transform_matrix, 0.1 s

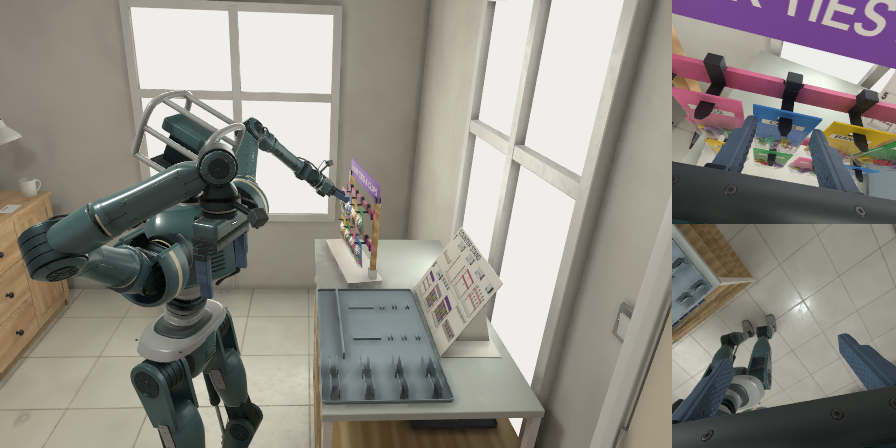R 333 -337 509, 1 0 -100, 0 -100 0, 110. L 214 771 284, 70 43 -57, 52 -85 0, 56. Base. Camera 753 -998 933, -28 88 -38, 95 32 3
right matrix: 1.000 0.001 0.007 0.333 0.001 -1.000 -0.003 -0.337 0.007 0.003 -1.000 0.509; gripper: 0.110
left matrix: 0.489 0.523 0.698 0.214 0.296 -0.852 0.432 0.771 0.820 -0.004 -0.572 0.284; gripper: 0.056
base: 0.000 0.000 0.000

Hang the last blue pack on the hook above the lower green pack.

right matrix: 1.000 0.001 0.007 0.333 0.001 -1.000 -0.002 -0.338 0.007 0.002 -1.000 0.509
left matrix: 0.489 0.523 0.698 0.192 0.297 -0.852 0.431 0.757 0.820 -0.004 -0.572 0.291; gripper: 0.096
